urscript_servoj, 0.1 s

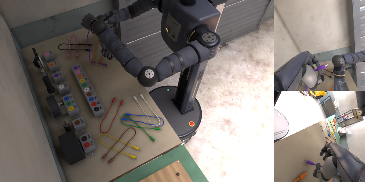R joints 13 42 -13 116 77 -81 -76, 445 -202 80, 37 8 -93, -19 98 0, 16, tips 17 25 106, 17 69 108, 6 44 75, -10 40 66, -21 39 60. L joints 84 7 -67 83 98 -53 4, 482 -202 345, -23 -43 -87, -34 88 -34, 1, tips 19 -35 106, 19 -56 108, 6 -45 62, -11 -44 55, -22 -42 50. Torso joints 756. Base. Camera 736 825 1214, -25 -51 -82, -90 44 0
servoj([0.2251, 0.7354, -0.2250, 2.0266, 1.3523, -1.4195, -1.3288]) # right
rq_move(213) # right
set_thumb([0.017, 0.025, 0.106]) # right
set_index([0.017, 0.069, 0.108]) # right
set_middle([0.006, 0.044, 0.075]) # right
set_ring([-0.010, 0.040, 0.066]) # right
set_little([-0.021, 0.039, 0.060]) # right
servoj([1.4599, 0.1258, -1.1738, 1.4417, 1.7183, -0.9184, 0.0691]) # left
rq_move(252) # left
set_thumb([0.019, -0.035, 0.106]) # left
set_index([0.019, -0.056, 0.108]) # left
set_middle([0.006, -0.045, 0.062]) # left
set_ring([-0.011, -0.044, 0.055]) # left
set_little([-0.022, -0.042, 0.050]) # left
set_torso([0.756])
set_base([0.000, 0.000, 0.0000])

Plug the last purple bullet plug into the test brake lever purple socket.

servoj([0.1966, 0.6941, -0.2410, 1.9560, 1.3198, -1.3713, -1.4667]) # right
set_index([0.017, 0.069, 0.107]) # right
set_ring([-0.011, 0.040, 0.066]) # right
set_little([-0.022, 0.039, 0.060]) # right
servoj([1.4584, 0.1267, -1.1740, 1.4416, 1.7183, -0.9180, 0.0672]) # left
rq_move(255) # left
set_thumb([0.020, -0.043, 0.102]) # left
set_index([0.020, -0.048, 0.103]) # left
set_little([-0.022, -0.042, 0.051]) # left
set_base([0.000, 0.000, 0.0001])
